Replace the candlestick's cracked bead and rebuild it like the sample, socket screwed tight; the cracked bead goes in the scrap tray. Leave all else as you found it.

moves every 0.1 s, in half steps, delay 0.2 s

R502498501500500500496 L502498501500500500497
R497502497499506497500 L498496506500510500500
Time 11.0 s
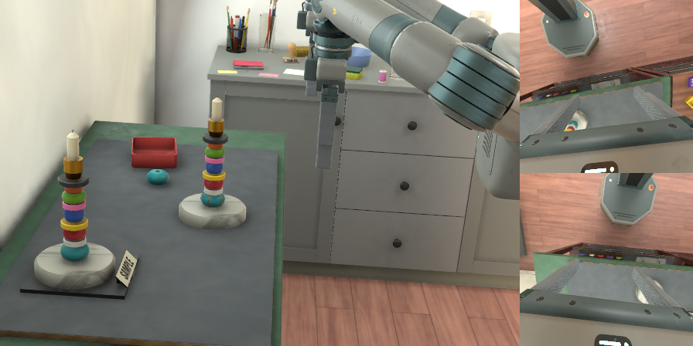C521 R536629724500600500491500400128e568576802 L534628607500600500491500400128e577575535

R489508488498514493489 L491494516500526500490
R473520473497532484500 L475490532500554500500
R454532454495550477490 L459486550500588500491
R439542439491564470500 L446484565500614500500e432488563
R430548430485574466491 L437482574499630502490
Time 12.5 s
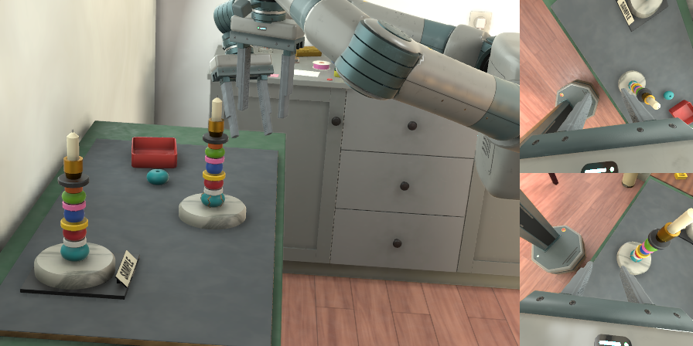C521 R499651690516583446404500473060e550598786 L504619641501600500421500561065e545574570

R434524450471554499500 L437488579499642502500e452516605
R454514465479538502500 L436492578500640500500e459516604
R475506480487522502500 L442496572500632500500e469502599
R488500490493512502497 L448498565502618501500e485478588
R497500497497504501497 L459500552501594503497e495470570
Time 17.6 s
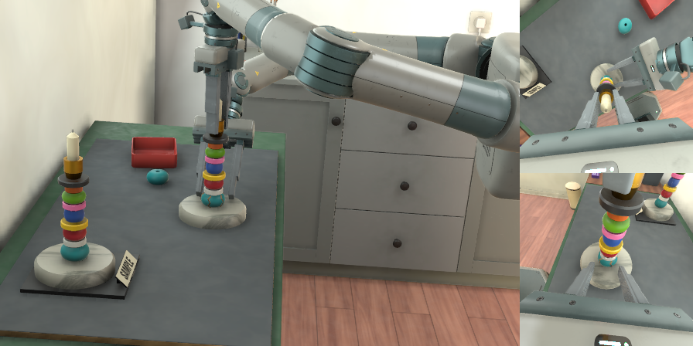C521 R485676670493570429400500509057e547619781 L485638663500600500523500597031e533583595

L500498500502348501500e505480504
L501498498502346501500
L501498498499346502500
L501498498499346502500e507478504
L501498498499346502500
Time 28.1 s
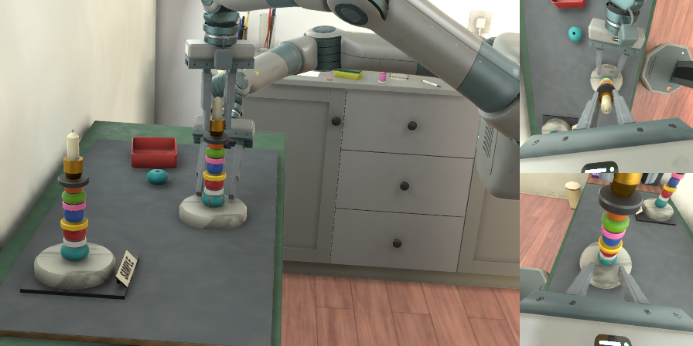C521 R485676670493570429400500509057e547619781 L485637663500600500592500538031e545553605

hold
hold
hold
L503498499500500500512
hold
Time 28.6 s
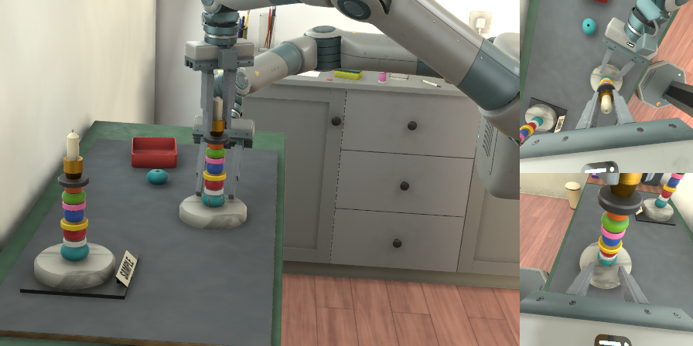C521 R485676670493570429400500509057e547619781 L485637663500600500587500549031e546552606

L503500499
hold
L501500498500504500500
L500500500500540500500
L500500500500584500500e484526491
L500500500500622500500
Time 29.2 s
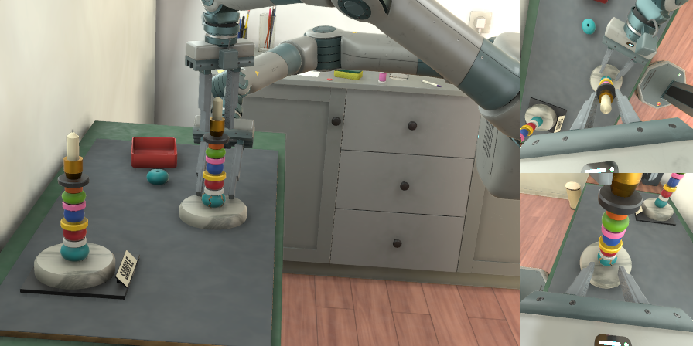C521 R485676670493570429400500509057e547619781 L485637663500600500588500548043e545553605

L501500498500640500500
L501500498500648500500e479540481
L501498498499650502500
L503498499499650502500
L502500501500650500500e481540488
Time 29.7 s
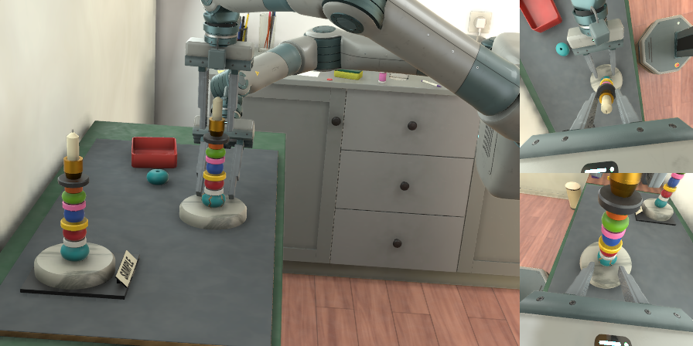C521 R485676670493570429400500509057e547619781 L485637663500600500595500468043e542559601

L501500498498650499500
L500500500498650499500
L500498500500650500500e485534495
L501500498500650500500
L501498498500652500500
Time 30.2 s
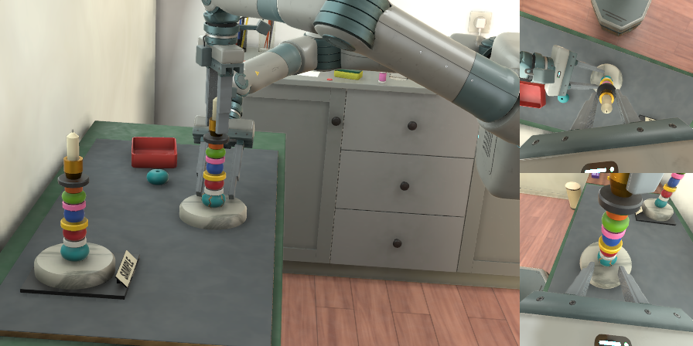C521 R485676670493570429400500509057e547619781 L485637663500600500522500402043e539566598

L503500499500652500500e487532496
L502500501500652500500
L502500501498650499500
L502500501499650502500e487530500
L500498500499650502500
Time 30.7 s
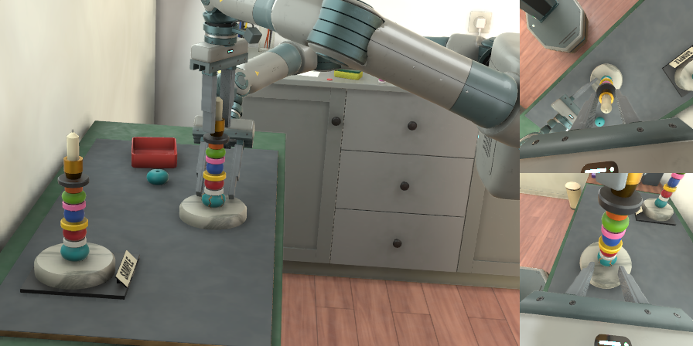C521 R485676670493570429400500509057e547619781 L485637663500600500428500431043e537572596

L501500498500650500500e489526501
L501498498500650500500
L501500498500650500500
L502500501500652500500e491524503
L502500501500652500500
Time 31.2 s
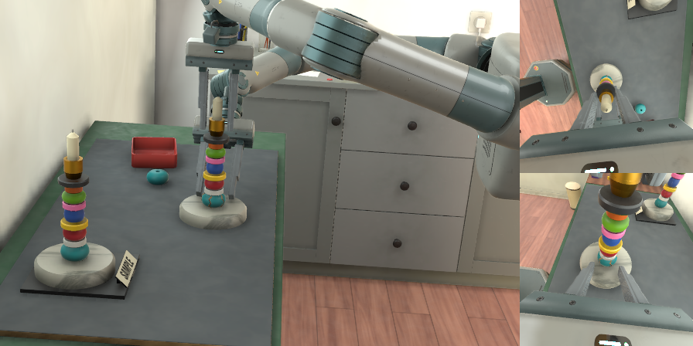C521 R485676670493570429400500509057e547619781 L485637663500600500403500525043e535577595

L502500501500652500500
L500498500499650502500e492520504
L501500498499650502500
L501500498499650502500
L503500499498650499500e491522508
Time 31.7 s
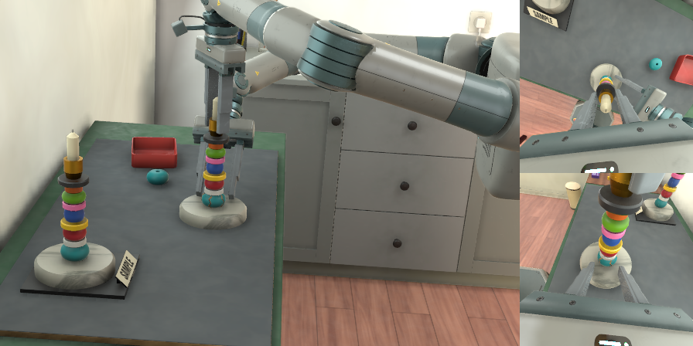C521 R485676670493570429400500509057e547619781 L485637663500600500471500596043e534581594

L502498501500650500500
L502500501500646500500e494514506
L502500501500610500500
L500498500500566500500
L500498500
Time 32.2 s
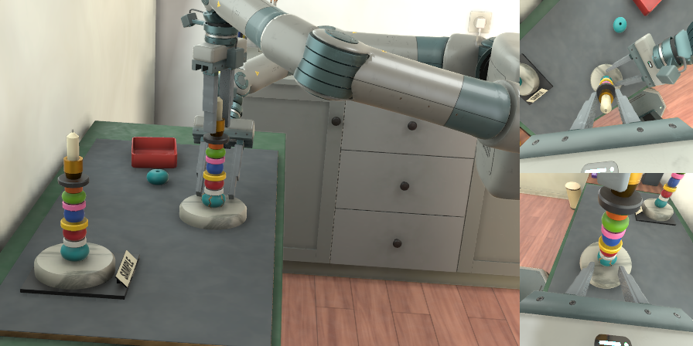C521 R485676670493570429400500509057e547619781 L485637663500600500558500582043e533584594

hold
hold
hold
L502500501500500500460
L502500501500500500460
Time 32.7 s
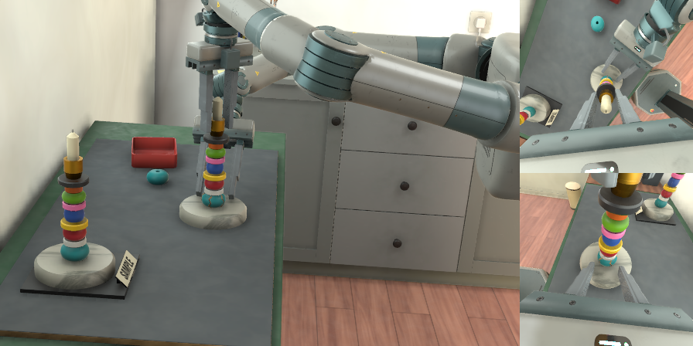C521 R485676670493570429400500509057e547619781 L485637663500600500579500562043e533585595

L503498499500500500463
hold
L502500501500496500500
L502500501500458500500
L502500501500414500500
L502500501500376500500e503488505
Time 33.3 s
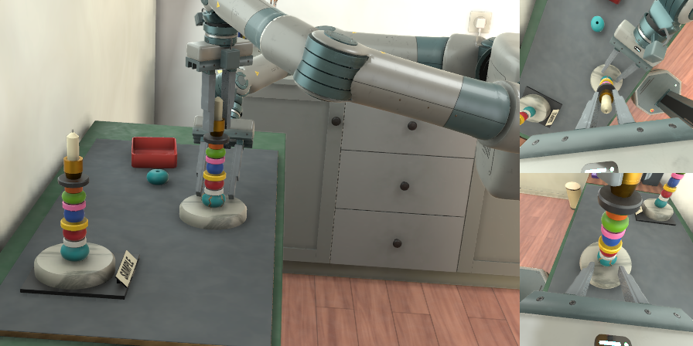C521 R485676670493570429400500509057e547619781 L485637663500600500578500563030e533585594

L502500501500358500500
L502500501500352500500
L502500501500350500500e502486507
L502500501500348500500
L502500501500348500500e504480508
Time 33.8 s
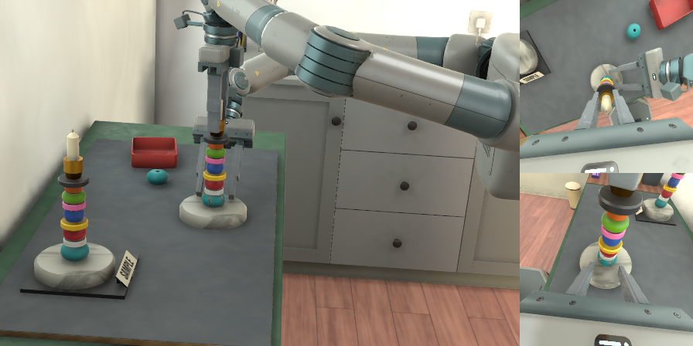C521 R485676670493570429400500509057e547619781 L485637663500600500506500600030e534582595

L502500501500348500500
L502500501500348500500e506478506
L502500501500346500500
L501498503500346500500e506480508
L501498503500348500500
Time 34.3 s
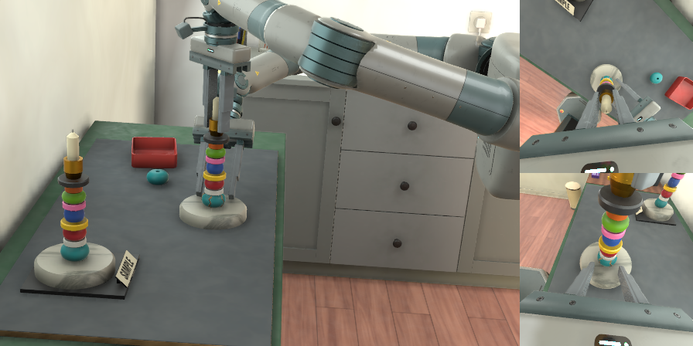C521 R485676670493570429400500509057e547619781 L485637663500600500417500556030e535578595

L501498503500348500500e508476509
L501498503500348500500
L501498503500348500500e509472511
L499498502500348500500
L499498502500348500500
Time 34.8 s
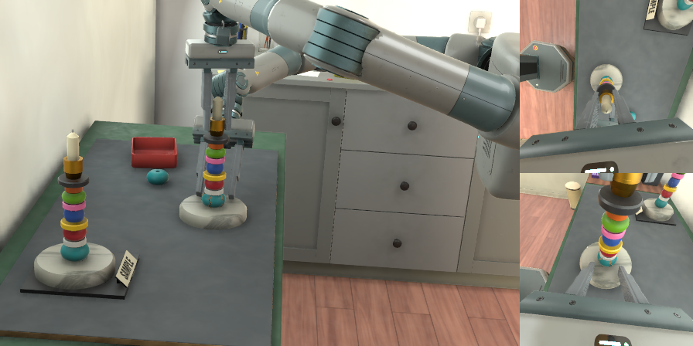C521 R485676670493570429400500509057e547619781 L485637663500600500409500458030e537573596

L499498502500346500500e510472514
L499496502499346502500
L499496502499348502500
L500496500499348502500e512470516
L500496500499348502500
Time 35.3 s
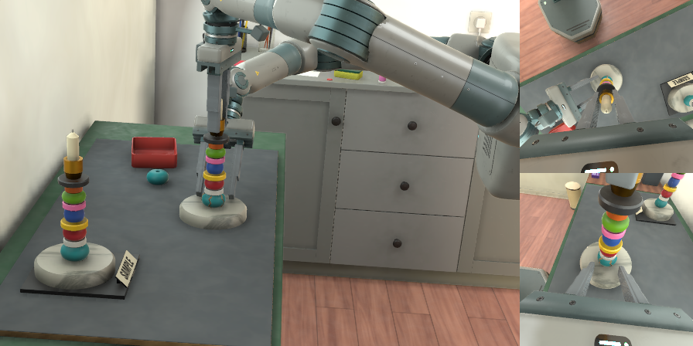C521 R485676670493570429400500509057e547619781 L485637663500600500490500400030e539567597

L500496500499348502500e514466521
L500494500499348502500
L500494500499346502500e515464526
L500494500500346500500
L500494500500348500500e516462530
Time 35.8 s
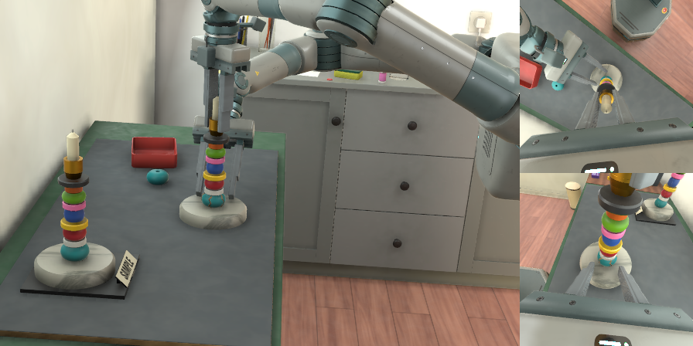C521 R485676670493570429400500509057e547619781 L485637663500600500580500440030e542561600

L500494500500348500500
L500492500500352500500
L500492500500388500500
hold
hold
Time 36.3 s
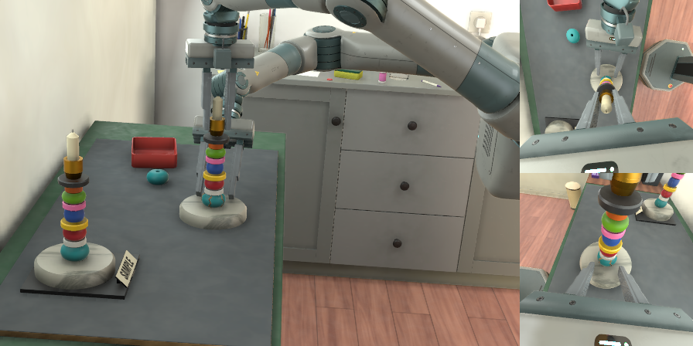C521 R485676670493570429400500509057e547619781 L485637663500600500593500537030e545553605

L503492499500490500500
hold
hold
hold
L502492501500500500512
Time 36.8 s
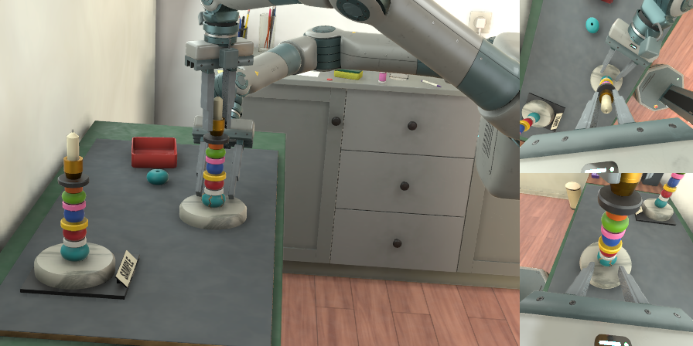C521 R485676670493570429400500509057e547618781 L485637663500600500584500555030e545553605

hold
L503498499500506500500
L501504498498542499500e491514501
L501504498498586499500
L501502498500622500500e481534486
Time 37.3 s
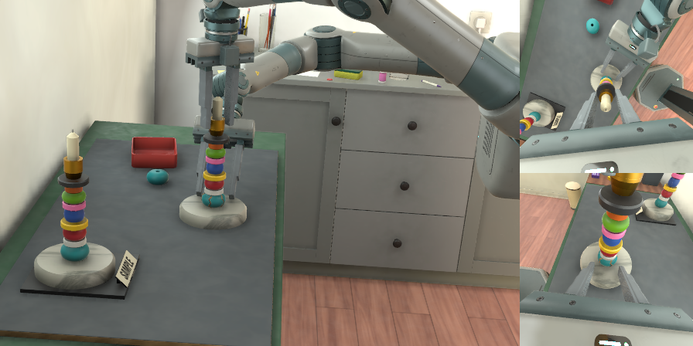C521 R485676670493570429400500509057e547619781 L485636663500600500585500553042e545553605

L503502499500642500500
L501500498500648500500
L501500498500652500500e478542483
L500500500500652500500
L500500500500652500500e480538490
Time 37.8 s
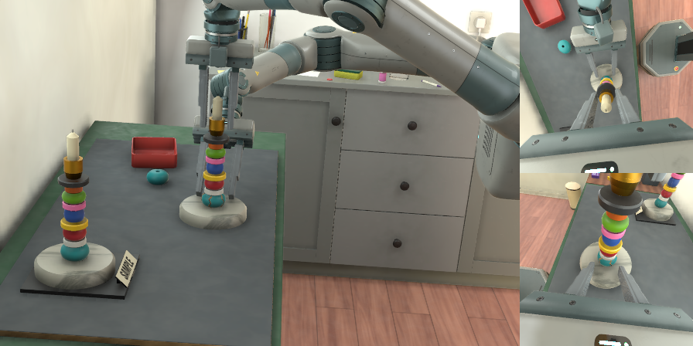C521 R485676670493570429400500509057e547619781 L485636663500600500596500473042e542559601

L502500501500652500500
L503500499498652499500e483536493
L503500499498652499500
L501500498500652500500e485534495
L500500500500652500500
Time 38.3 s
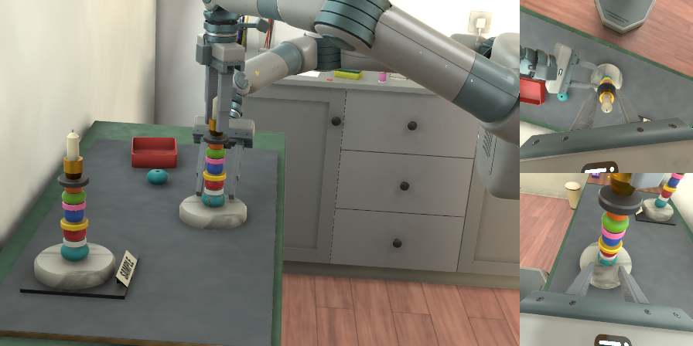C521 R485676670493570429400500509057e547619781 L485636663500600500526500403042e539566598

L500500500500652500500
L500500500500652500500e486532498
L502500501500652500500
L503500499500652500500
L503500499500652500500e489528501
